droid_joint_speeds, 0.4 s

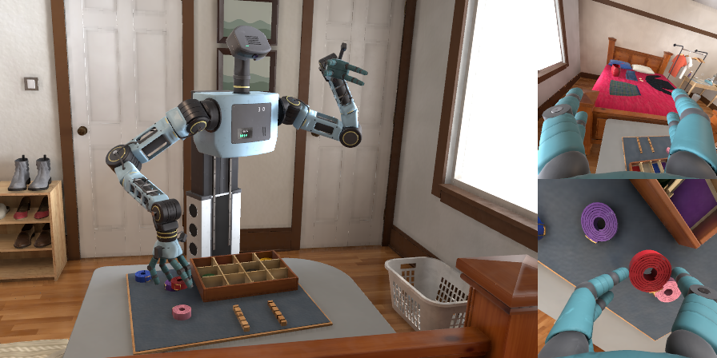R joints -42 46 20 109 50 -75 -20, 264 -459 81, 2 1 -100, 94 35 2, 54, tips 19 -5 130, 19 65 129, -19 92 115, -19 -28 131. L joints 58 41 4 140 -108 88 -49, 407 156 711, 80 -59 -13, -56 -80 21, 112, tips 19 66 131, 19 -66 131, -19 -66 131, -19 66 131. Torso joints 760. Base. Camera 1416 -1171 739, -69 68 -24, 69 72 4

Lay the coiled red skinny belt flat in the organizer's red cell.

[0.70, 0.05, -0.81, 0.20, -0.27, -0.40, 0.65, 0.64, 0.000, 0.000, 0.000, 0.000, 0.000, 0.000, 0.000, 0.000, 0.000, 0.000, 0.000, 0.000, 0.00, 0.00, 0.00, 0.00, 0.00, 0.00, 0.00, 0.00, 0.000, 0.000, 0.000, 0.000, 0.000, 0.000, 0.000, 0.000, 0.000, 0.000, 0.000, 0.000, 0.000, 0.000, 0.000, 0.000]
